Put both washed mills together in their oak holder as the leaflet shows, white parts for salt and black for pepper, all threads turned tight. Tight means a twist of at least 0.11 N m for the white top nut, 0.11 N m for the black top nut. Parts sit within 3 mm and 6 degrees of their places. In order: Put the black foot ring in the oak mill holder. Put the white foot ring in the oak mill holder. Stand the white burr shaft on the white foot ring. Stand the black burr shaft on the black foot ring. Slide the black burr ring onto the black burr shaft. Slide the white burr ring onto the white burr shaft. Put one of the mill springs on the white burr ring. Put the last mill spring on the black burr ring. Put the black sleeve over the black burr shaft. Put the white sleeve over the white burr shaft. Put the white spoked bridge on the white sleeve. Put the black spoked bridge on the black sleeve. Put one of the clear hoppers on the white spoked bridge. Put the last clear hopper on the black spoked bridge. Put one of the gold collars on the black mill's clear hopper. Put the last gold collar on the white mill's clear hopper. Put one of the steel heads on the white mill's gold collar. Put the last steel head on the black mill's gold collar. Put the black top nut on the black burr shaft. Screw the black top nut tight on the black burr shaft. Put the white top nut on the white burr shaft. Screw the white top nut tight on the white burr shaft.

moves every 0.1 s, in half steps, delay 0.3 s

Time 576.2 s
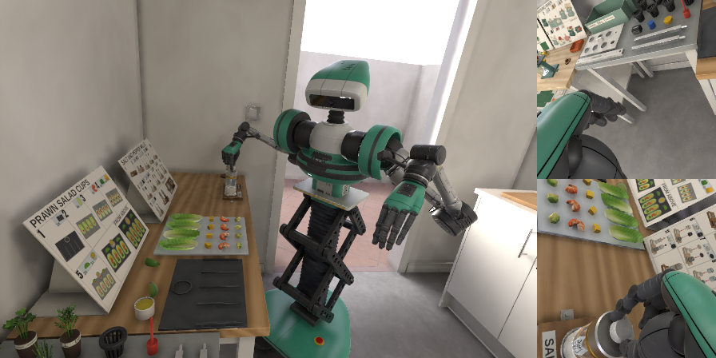C519 R462608600500600500450500413005t504533624i525560626m506544572r490541563l479540558e548590628 L581581408500600501568499573096t515512623i521394624m504394625r487393622l472396602e656585455

Rt509508498i495493498
hold
Rt502498500i497502500
Rt500495500i499505500
Ri501505500
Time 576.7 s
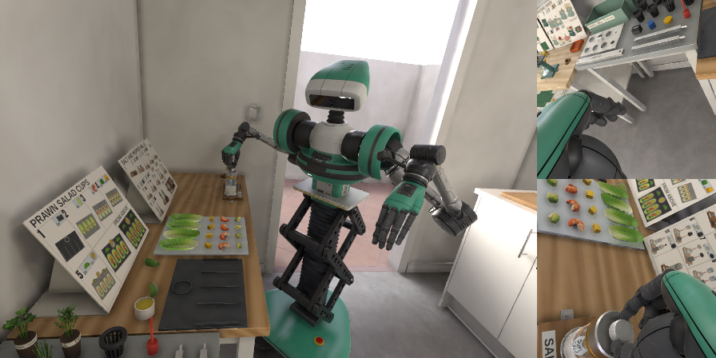C519 R462608600500600500450500413010t514529624i516564625m506544572r490541563l479540558e548590628 L581581408500600501568499573096t515512623i521394624m504394625r487393622l472396602e656585455

Rt495498500i506502500
Rt489502500i511498500
Rt485506500i513494500
Rt489508500i510492500
Rt496508499i504493499
